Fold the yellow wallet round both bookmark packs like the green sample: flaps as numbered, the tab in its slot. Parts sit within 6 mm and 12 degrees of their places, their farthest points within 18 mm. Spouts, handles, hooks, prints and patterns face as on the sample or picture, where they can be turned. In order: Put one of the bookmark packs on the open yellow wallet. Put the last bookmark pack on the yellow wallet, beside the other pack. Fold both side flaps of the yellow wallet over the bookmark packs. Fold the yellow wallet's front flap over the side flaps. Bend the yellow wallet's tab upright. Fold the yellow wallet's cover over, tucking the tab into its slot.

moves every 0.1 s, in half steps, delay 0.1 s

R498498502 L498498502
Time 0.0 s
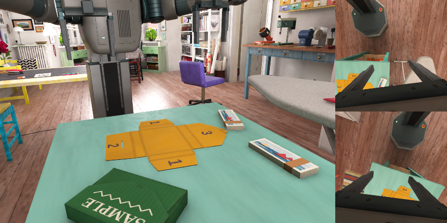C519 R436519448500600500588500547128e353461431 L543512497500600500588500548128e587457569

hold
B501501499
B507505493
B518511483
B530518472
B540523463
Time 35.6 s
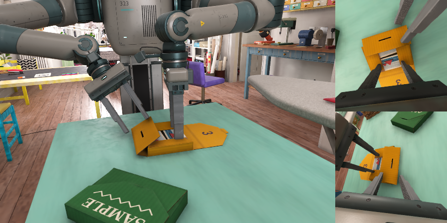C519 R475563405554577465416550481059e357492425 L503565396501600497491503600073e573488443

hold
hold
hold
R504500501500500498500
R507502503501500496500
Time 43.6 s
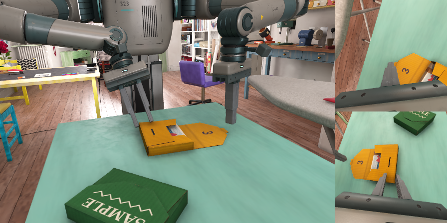C519 R480563407532586460406525479033e378486415 L543565406502600501424502435000e602480462

L505518503500574500500
L502516502500570500500
L500516502500556500500
L500512500500538500500
L498510500500520500500
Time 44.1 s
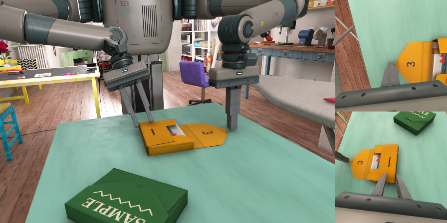C519 R480563407532586460406525479033e378486415 L543569406502600500403502475000e602481462

L500508500
L498508502
L500506502
hold
hold
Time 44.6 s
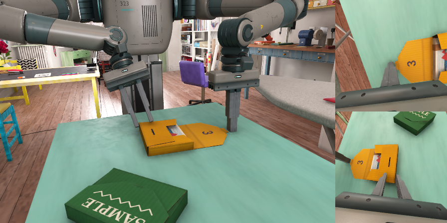C519 R480563407532586460406525479033e378486415 L543570406502600500402502479000e602481462

L493500505
L487500507500496500500
hold
L489498506
L495492505
L498484502502500498500
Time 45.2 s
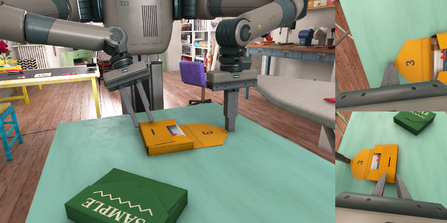C519 R480563407532586460406525479033e378486415 L542570407502600500403502477000e602482462

L503482504504500487500
L505488503507500472500
L505500503509500460500e431480440
L502508502510500457500
L498508498506500466500
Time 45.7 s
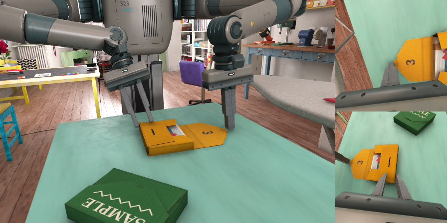C519 R480563407532586460406525479033e378486415 L542569407517598504404517477000e593478454

L494502499
L494492499
L494486499
L492486500
L485488499500500502500
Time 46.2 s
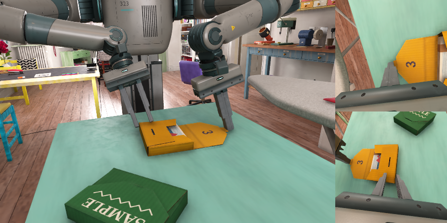C519 R480563407532586460406525479033e378486415 L542568407528596506407529478000e588477450

L477496496498500511500
L466500494497500519500
L468510494494500523500
L477518496495500525500
L496510501494500523500
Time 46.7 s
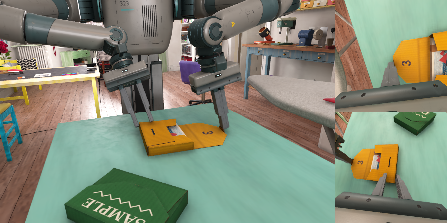C519 R480563407532586460406525479033e378486415 L537568406520598505405521478000e590479452

L511498504494500522500
L522498506494500522500
L524504508496500521500
L520508506497500517500
L509506504
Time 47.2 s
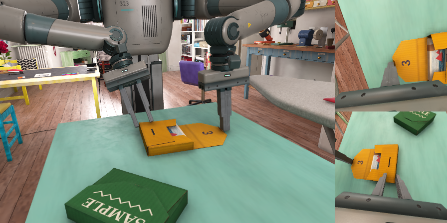C519 R480563407532586460406525479033e378486415 L539569406505600501403505477000e600481460

L502504502
hold
hold
hold
hold
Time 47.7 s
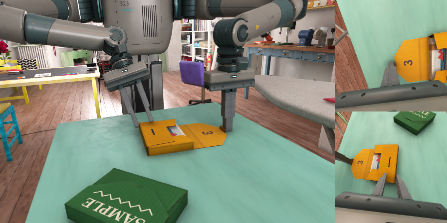C519 R480563407532586460406525479033e378486415 L540570407502600501403502477000e601482461

hold
L494500501
L490498500
L489492498
L492484500
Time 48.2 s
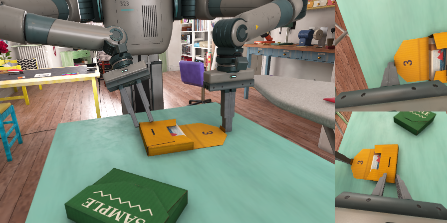C519 R480563407532586460406525479033e378486415 L539570406502600501403502477000e600482461

L500484500
L507490503
L507504503
L505512503
L498512502
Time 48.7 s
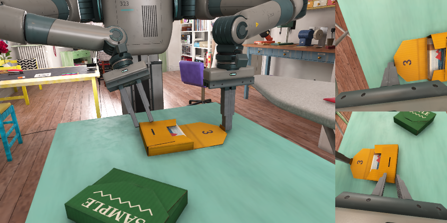C519 R480563407532586460406525479033e378486415 L540569406502600501403502477000e601482461

L494506501
L492490500
L492478500e492484491
L492464500
L490456500
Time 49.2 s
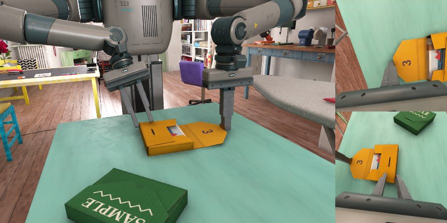C519 R480563407532586460406525479033e378486415 L539567406502600501403502477000e600480460

L483448497497500505500
L477440496496500511500
L466436494496500519500
L456434492494500523500
L448444492494500523500
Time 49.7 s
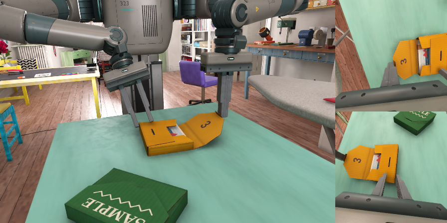C519 R480563407532586460406525479033e378486415 L534556405494600499403494477000e602476461

L444458496494500523516
L450488504494500523500
L456516513495500525533
L461544522496500521500e516542519
L460560526496500519524e509548515
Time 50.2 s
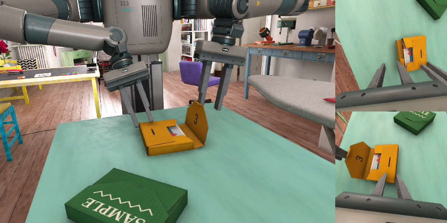C519 R480563407532586460406525479033e378486415 L524554406478597495405477478042e604479464

L445560523495500517500e499546504
L428552516496500521500
L420536505493500526500
L423526501493500530500
L440514497494500523500
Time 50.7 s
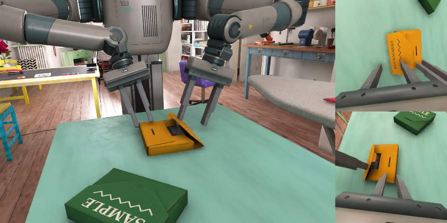C519 R480563407532586460406525479033e378486415 L511564408463592491410462479066e603489465

L459504498
L463500497501502496500
L465496497504502481500
L462492495507502474500
L462490495505500475500
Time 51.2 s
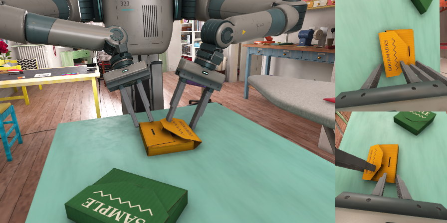C519 R480563407532586460406525479033e378486415 L504564407464593492409463479066e598489460

L466490494504500479500
L473492495503500483500
R498502502
hold
L500500500
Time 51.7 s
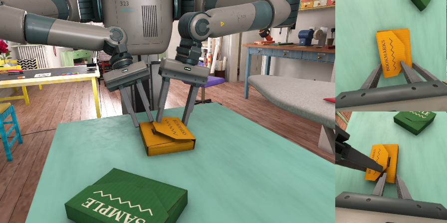C519 R480563407532586460406525479033e378486415 L499563406475597494406474478066e589486452

hold
hold
hold
hold
L498498500
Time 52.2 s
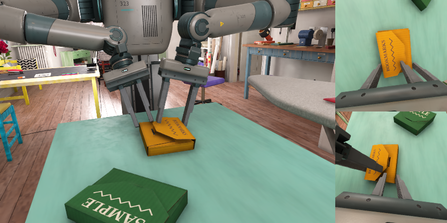C519 R480563407532586460406525479033e378486415 L499563406475597494406474478066e589486452

L496498501
R498502502 L494502501502500491500
L494504501503500483500
L494504499503500483500
L494506501
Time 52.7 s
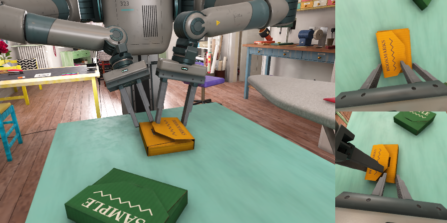C519 R480563407532586460406525479033e378486415 L498563406480598495405480478067e586484449

hold
L500506502501500496500
hold
hold
hold
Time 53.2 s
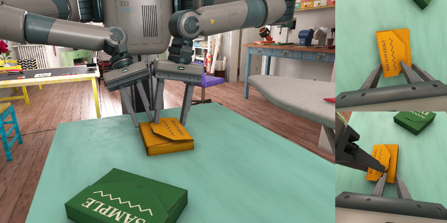C519 R480563407532586460406525479033e378486415 L498563406481598495404481477067e584484449

L502500502499500506500
L505496503497500515500e530506521
L505498503497500515500
L503500504
R500502502500500502500
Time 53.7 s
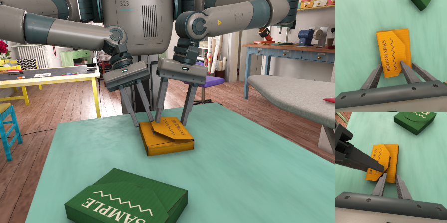C519 R480563407532586460406525479033e378486415 L499563406475597494406474478066e589485451

hold
hold
hold
hold
L500500502
hold
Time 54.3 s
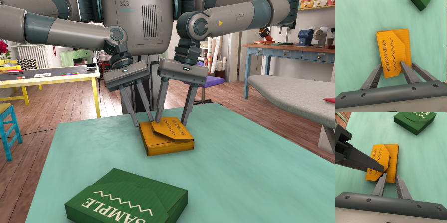C519 R480563407532586460406525479033e379486415 L499563406475597494406474478066e589485452

L500502502501500496500
L500502502502500491500
L500502502502500487500
L500502500502500487500
L500500500502500489500
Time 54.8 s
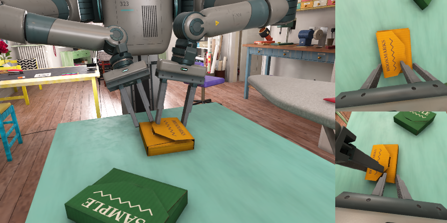C519 R480563407532586460406525479033e379486415 L499563406480598495405480478066e586484449

hold
hold
L500498502
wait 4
L498500502
hold
hold
L496500501
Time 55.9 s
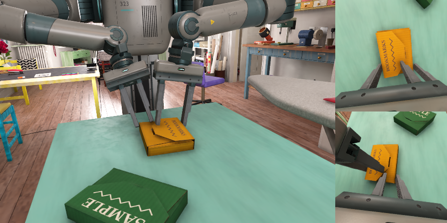C519 R480563407532586460406525479033e379486415 L499564406483598496404482478066e584483448

L494502501
L494502501502500498500
L496504501501500494500
L496506501502500491500
L496506501502500489500
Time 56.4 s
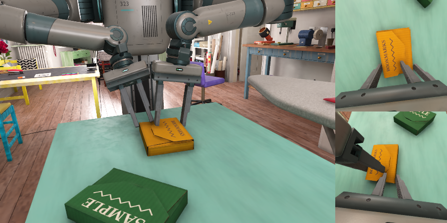C519 R480563407532586460406525479033e379486415 L498564406486599497404486477066e582483447

hold
L498504502
L503498504499500506500
L509490504496500513500
L513480506
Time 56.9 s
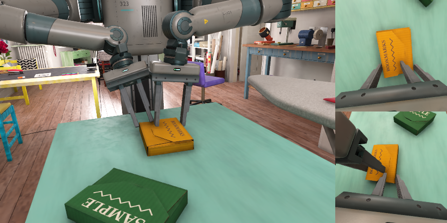C519 R480563407532586460406525479033e379486414 L498564406486599497404485477066e582483447

L513474506
L507478505
hold
hold
hold
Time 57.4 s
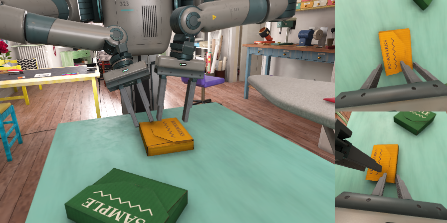C519 R480563407532586460406525479033e379486415 L500560407483598496404482478066e586482449

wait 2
R495490507 L502486491
R492480514503498504500 L502474479502500500500
R491466526508498509500 L499470451504500497500
R492460534513498516467e524446487 L494476424507500493460
R504466544518496521500e550444482 L489488398508500490460
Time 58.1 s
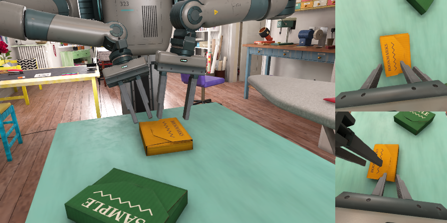C519 R479559410529588463405522479015e380482414 L500557400484599498404484477058e582479447

R515476548521496523500e568450481 L486496385508500490460
R525494548523496522500e574468482 L485500379508500490473
R529508547523496522500 L485502381508502490500
R524526540521496523500 L486514393508502488500
R516538532521496523500 L487530409508500488500
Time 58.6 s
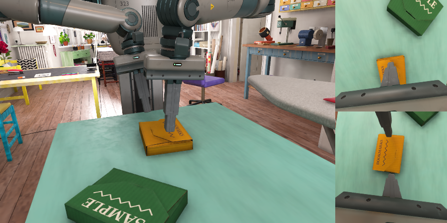C519 R483558419515596478403510478000e394475410 L497557376491599506403492477000e559479436

R506544521520498521500 L493548440508500488500
R502542510520498521500 L497554472506500489500
R502528491 L498542509
R507514474508498509500 L494524534e506508501
R507504472 L495508538
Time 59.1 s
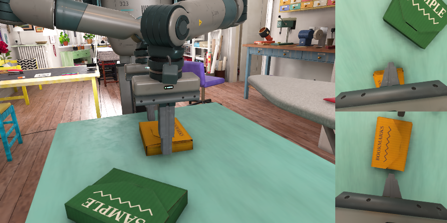C519 R484566420503599490403500477000e402478410 L496566370497599510403500477000e544485433

R506498478 L495498529
R502498491
L499498506502500500500
R499498506 L501500496
R496498513 L504500487
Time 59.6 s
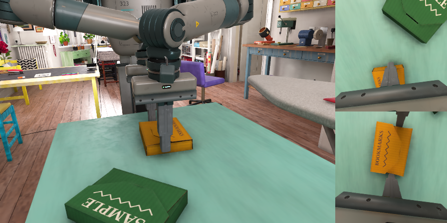C519 R485566417502599490403500477000e403478410 L495566373498599510403500477000e547484434

L504498487
hold
hold
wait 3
R501498504
R499498504
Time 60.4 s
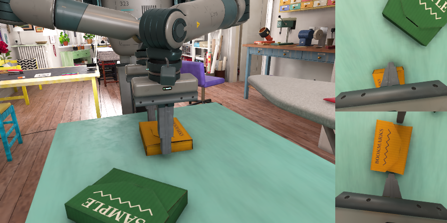C519 R484566418502599490403500477000e402478410 L495566371498599511403500477000e545484433

hold
hold
R500498502
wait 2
R497470505e500478500 L504474499
R491442508e489458498 L508448500
R471408510502500500500 L525418505498500500500
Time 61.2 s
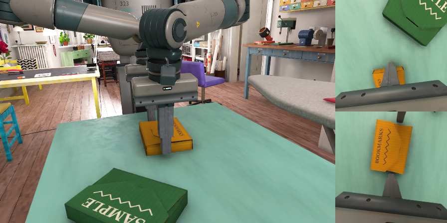C519 R484564419502599490403500477000e402475410 L496564371498599511403500477000e545482433

R445392512502500500540 L546404518496500499540
R419390511504500501540 L575404528496500499540
R402400511504500501540 L591414540496500499540
R404420510505500503540 L603428548498500500540
R416438508505500503540e413460525 L605438549498500500540e608456542
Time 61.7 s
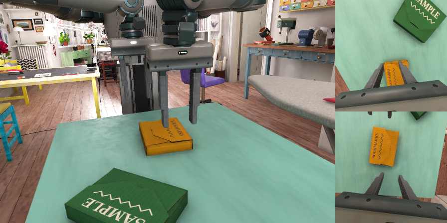C519 R471544421503600492403501477069e385462413 L508547375499600508403500477069e564472438

R444462507505500503529 L594448545498500500529
L578458536
R490494502 L550474525
R498498500
R500498500500500500500
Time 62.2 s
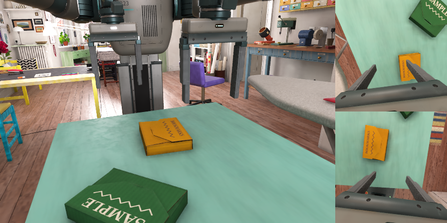C519 R462537421501600494403500477110e377459415 L524538382498600506403500477110e579466445

hold
L500498502
hold
R509506502500500500460 L491506498502500502460
R525522501502500500460 L472518493505500503460
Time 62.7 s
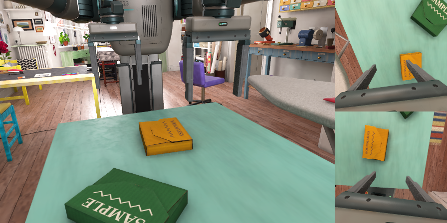C519 R462537421502600494403500477110e378459415 L525538382498600506403500477109e579466445

R549542501502500502460 L448536483509500506460
R571560499504500501460 L425552472510500510460
R587574498504500501460 L410562464512500510460
R595580498504500499470 L401570462510500510471e384554459
R592586501502500500500 L404574465510502510500e377556463
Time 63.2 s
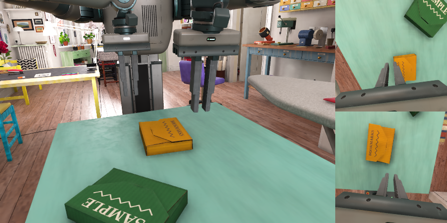C519 R474548421500600497403500477004e393467411 L512547377493599514403496477001e563475437

R584592500502500500500 L411582470510502510500e374564471
R564594502 L432586476508500509500e388564479
R541586500 L457582486
R520564498 L479564498
R509536492 L490536510
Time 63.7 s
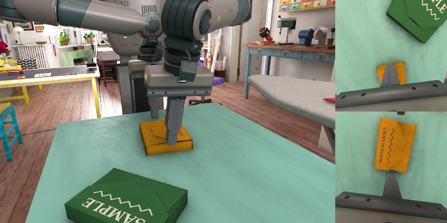C519 R488567420500600498403500477000e407480410 L497564371487597520403492477000e544486433

R506514489 L495514517
L497502519
L497498517
L497498515
hold
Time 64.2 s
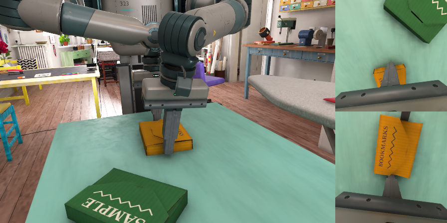C519 R489570419500600498403500477000e407482410 L496567374487597519403492477000e547487434

hold
hold
hold
L498498511
L498498513
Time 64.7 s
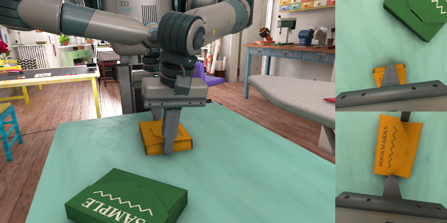C519 R488570419500600498403500477000e407482410 L496567374487597519403492477000e548487434

hold
hold
R502496498
Re504492499
hold
